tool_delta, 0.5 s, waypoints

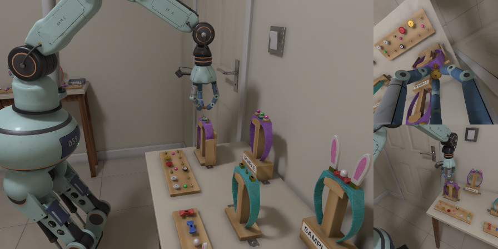R 57 323 947, 1 100 0, 73 -1 68, 22, tips 0 -18 146, 16 9 146, -17 10 146. Base. Camera 526, 0 39 92, 100 1 0

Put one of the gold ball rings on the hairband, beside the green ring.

R500500508500500500485t500505498i494497497m506496498
